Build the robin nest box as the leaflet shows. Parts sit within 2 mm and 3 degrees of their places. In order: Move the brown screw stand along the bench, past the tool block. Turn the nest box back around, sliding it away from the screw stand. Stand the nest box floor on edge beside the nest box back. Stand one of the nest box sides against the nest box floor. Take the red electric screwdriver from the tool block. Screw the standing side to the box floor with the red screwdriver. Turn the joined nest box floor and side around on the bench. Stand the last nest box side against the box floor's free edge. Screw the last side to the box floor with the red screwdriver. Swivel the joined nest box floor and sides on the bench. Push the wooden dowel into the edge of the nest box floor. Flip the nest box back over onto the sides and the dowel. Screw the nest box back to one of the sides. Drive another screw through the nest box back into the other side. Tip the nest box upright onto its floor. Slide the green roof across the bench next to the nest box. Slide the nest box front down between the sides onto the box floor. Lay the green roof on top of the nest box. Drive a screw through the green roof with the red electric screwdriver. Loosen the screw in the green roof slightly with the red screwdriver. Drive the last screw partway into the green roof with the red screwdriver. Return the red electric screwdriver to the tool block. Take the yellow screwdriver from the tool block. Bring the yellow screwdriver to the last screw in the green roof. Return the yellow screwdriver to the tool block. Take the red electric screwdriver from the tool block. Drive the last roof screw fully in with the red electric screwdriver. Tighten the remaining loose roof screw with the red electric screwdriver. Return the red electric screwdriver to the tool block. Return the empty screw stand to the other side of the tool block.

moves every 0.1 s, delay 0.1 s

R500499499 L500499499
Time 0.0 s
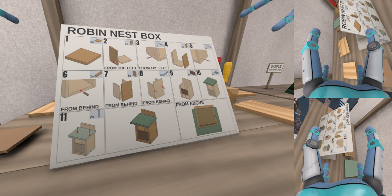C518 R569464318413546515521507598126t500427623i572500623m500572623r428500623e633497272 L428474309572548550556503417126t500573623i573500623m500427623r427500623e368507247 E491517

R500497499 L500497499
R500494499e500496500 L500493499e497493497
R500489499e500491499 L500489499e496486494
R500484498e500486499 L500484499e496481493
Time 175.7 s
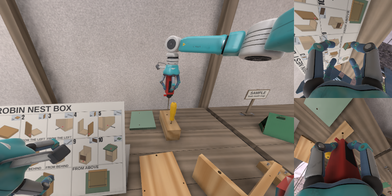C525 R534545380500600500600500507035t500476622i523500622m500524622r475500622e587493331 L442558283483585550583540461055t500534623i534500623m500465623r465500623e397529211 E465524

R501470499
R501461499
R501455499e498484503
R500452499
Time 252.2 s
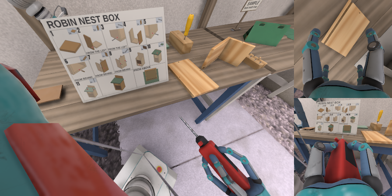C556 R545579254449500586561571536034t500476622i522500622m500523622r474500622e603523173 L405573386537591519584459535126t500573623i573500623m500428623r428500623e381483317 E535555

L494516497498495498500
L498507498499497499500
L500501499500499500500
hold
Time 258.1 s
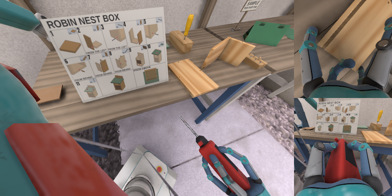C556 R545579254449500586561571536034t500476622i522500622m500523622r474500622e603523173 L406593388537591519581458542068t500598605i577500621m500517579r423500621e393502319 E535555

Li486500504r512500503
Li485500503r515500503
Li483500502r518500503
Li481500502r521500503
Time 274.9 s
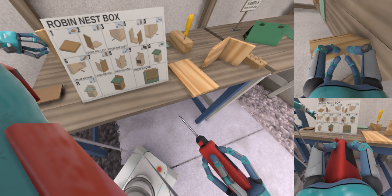C556 R545579254449500586561571536034t500476622i522500622m500523622r474500622e603523172 L380565372563553557520560422039t500528622i525500621m500475621r476500621e378520279 E535555

Ri453501451m498452450 L512509511i509500502m500491502
Ri453501451m498452450 L508506508i503500501m500497501
Ri453501451m498452450 L506504505
Ri453501451m498452450 L503502502i499500500m500501500
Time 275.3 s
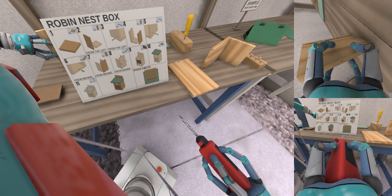C556 R545579254449500586561571536034t500476622i522500622m500523622r474500622e603523172 L383569375563553557520560422052t500532623i534500623m500467623r468500623e380521282 E535555

Ri453501451m498452450
Ri453501451m498452450 L500499500
Ri453501451m498452450
Ri453501451m498452450
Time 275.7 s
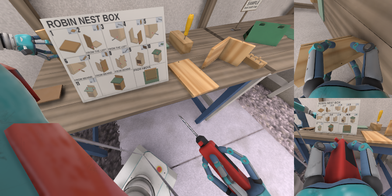C556 R545579254449500586561571536034t500476622i522500622m500523622r474500622e603523172 L384569376563553557520560422052t500532623i533500623m500467623r468500623e381521283 E535555

Ri453501451m498452450
Ri453501451m498452450
Ri453501451m498452450 Lt500496500i495500500m500505500r504500500
Ri453501451m498452450 Li494500500
Ri453501451m498452450 Lt500496500m500505500r504500500
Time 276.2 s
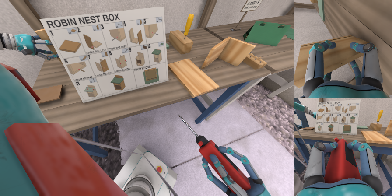C556 R545579254449500586561571536034t500476622i522500622m500523622r474500622e603523172 L384569376563553557520560422046t500530623i530500623m500470623r470500623e381521283 E535555

Ri453501451m498452450r550501448 Lt500496500i494500500m500506500r504500500
Ri453501451m498452450r550501448 Lt500496500i494500500m500506500r504500500
Ri453501451m498452450 Lt500496501i494500500m500506500r504500501
Ri453501451m498452450 Lt500496500i494500499m500506499r504500500
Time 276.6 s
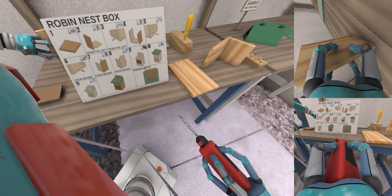C556 R545579254449500586561571536034t500476622i522500622m500523622r474500622e603523172 L384569376563553557520560422035t500525623i524500623m500476623r474500623e381521283 E535555

Ri453501451m498452450 Lt500495500i494500500m500506500r505500500
Ri453501451m498452450 Lt500494500i495500500m500505500r506500500
Ri453501451m498452450r550501448 Lt500495500i495500500m500505500r505500500
Ri453501451m498452450r550501448 Lt500495500i499500500m500503500r505500500
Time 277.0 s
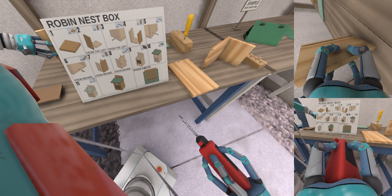C556 R545579254449500586561571536034t500476622i522500622m500523622r474500622e603523172 L384569376563553557520560422025t500519623i519500624m500481624r479500623e381521283 E535555

Ri453501451m498452450r550501448 Lt500495500m500501500r506500500
Ri453501451m498452450r550501448 Lt500492496i487500494m500513494r512500495
Ri453501451m498452450r550501448 Lt500476484i464500474m500535474r533500476
Ri453501451m498452450r550501448 Lt500465469i454500451m500546450r544500452
Ri453501451m498452450r550501448 Lt500464465i454500444m500546443r545500445
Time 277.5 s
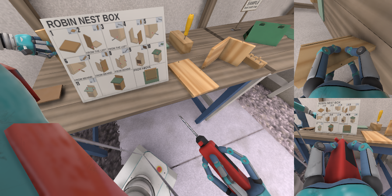C556 R545579254449500586561571536034t500476622i522500622m500523622r474500622e603523172 L384569376563553557520560422017t500514622i516500623m500484623r484500623e381521283 E535555

Ri453501451m498452450r550501448
Ri453501451m498452450r550501448 Lt500466467
Ri453501451m498452450r550501448
Rm498452450 Lt500466468
Rm498452450
Rm498452450
Rm498452450 L500495499
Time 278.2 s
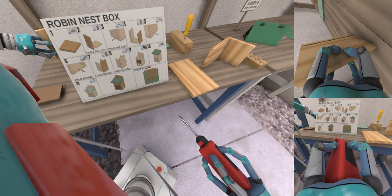C556 R545579254449500586561571536034t500476622i522500622m500523622r474500622e603523172 L384569376563553557520560423016t500514621i516500622m500484623r484500622e381521283 E535555

Rm498452450 L500491500
Ri453501452m498452450 L500485500
Ri453501452m498452450 L500480500
Rm498452450 L499478499
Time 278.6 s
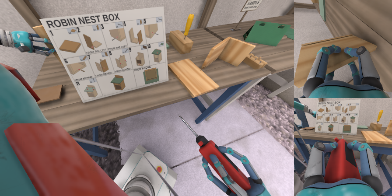C556 R545579254449500586561571536034t500476622i522500622m500523622r474500622e603523172 L384564375563553557519560422016t500514621i516500622m500484623r484500622e379520281 E535555

Rm498452450 L499478499
Rm498452450 L500482500
Rm498452450 L500487500
Rm498452450
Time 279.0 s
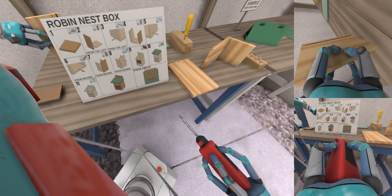C556 R545579254449500586561571536034t500476622i522500622m500523622r474500622e603523172 L384557375563553557519560422016t500514621i516500622m500484623r484500622e377518279 E535555

Rm498452450
Rm498452450 L500498500
Rm498452450
Ri453501452m498452450
Ri453501452m498452450 Lt500467469i454499443r545499444
R502497501499500500500i453501452m498452450 L501496500501501500500
R505495503497501499500i453501452m498452450 L503491500502502501500
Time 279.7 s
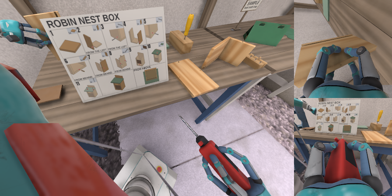C556 R545579255449501586561571536034t500476622i522500622m500523622r474500622e603523172 L384557376563553557519560422016t500514621i516500622m500484623r484500622e377518279 E535555

R511491506494502498500i453501452m498452450 L507482502503504504500e494493498
R518487510491502498500i453501452m498452450 L511474503505506507500e491490498
R525483514488503497500i453501452m498452450 L517466505507508509500
R529480517485504496500i453501452m498452450 L522461506508510510500
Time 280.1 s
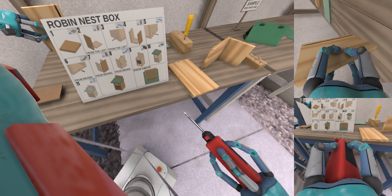C556 R553575259452514587564573524034t500476622i522500622m500523622r474500622e609517171 L389547377563555555507567426016t500514621i516500622m500484623r484500622e374515278 E535555

R531477518484505495500i453501452m498452450 L526459507509512511500
R532476519483505495500i453501452m498452450 L529459507509512512500
R529476518484505495500i453501452m498452450 L531462506509511511500
R528477516485504496500i453501452m498452450e487510477 L531466505509511510500t500467470i455499443m500546442r545499444
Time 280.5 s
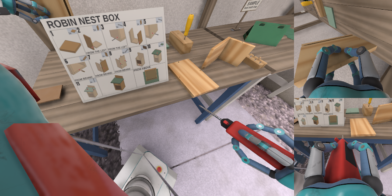C556 R565568266459535584570572504034t500476622i522500622m500523622r474500622e613509167 L400532380562558552485574435016t500514621i516500622m500484623r484500622e371511280 E535555

R527480513486504496500i453501452m498452450e489511488 L531469505508511509500i455499443r545499444
R531477516485506495500i453501452m498452450e497505502 L534469505508511510500i455499443r545499443
R533476518484507495500t500539470i453501452m498452450 L538469504509512510500i455499443r545499443
R533473518484507494500i453501452m498452450 L540469503509512510500i455499443r545499443
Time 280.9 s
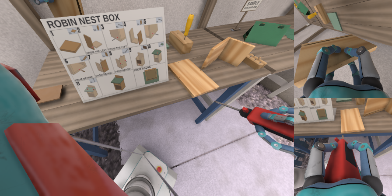C556 R580558273469558575574565480034t500476622i522500622m500523622r474500622e611512163 L417518382562561549461578451016t500514621i516500622m500484623r484500622e369504287 E535555

R532473516484507494500i453501452m498452450 L541470501509512511500i455499443r545499443
R529470514484508494500i453501452m498452450 L542472499509513511500i455499443r545499443
R526468511485508494500i453501452m498452450 L543473498509513510500t500467471i454499443r545499443
R520464507485508494500i453501452m498452450 L543474496509513510500i454499443r545499443
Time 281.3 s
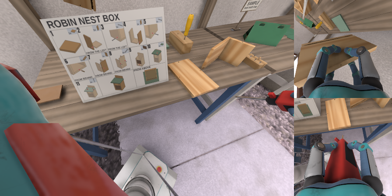C556 R593547279483577562575551458034t500476622i522500622m500523622r474500622e618504175 L435506382561565546442576470016t500514621i516500622m500484623r484500622e370496297 E535555

R514463503485507494500i453501452m498452450 L544476493509513510500i454499443m500546441r545499443
R506465499487507494500i453501452m498452450 L544477491509514510500i454499443r545499443
R502471496489506495500i453501452m498452450 L544478490509514509500i454499443r545499443
R499479495492504497500i453501452m498452450 L544480488509514509500i454499443r545499443
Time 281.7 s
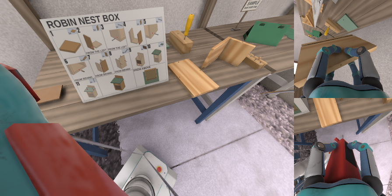C556 R597533279495588547573535441034t500475622i522500622m500523622r475500622e622495185 L454497378560568543427568494016t500514621i516500622m500484623r484500622e374487308 E535555

R497486496495502498500i453501452m498452450 L545482486508513509500i454499443r545499443
R498493497i453501452m498452450 L544483483508513509500i454499443r545499443
Ri453501452m498452450 L543484481509514509500i454499443r545499443
Ri453501452m498452450 L543485479509515509500t500468472i454499443r545499443
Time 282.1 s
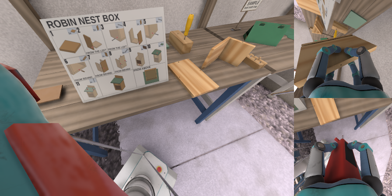C556 R597530278497590543573531439034t500475622i522500622m500523622r475500622e623493188 L473491371558571540419556517016t500514621i516500622m500484623r484500622e381477319 E535555

Ri453501452m498452450 L543486477508515508500i454499443r545498443
Ri453501452m498452450 L542489475508514508500i454498443m500546440r544498443
Ri453501452m498452450 L542491473508514508500i454498443r544498443
R499497499i453501452m498452450 L541492471508515508500i454498443r544498443
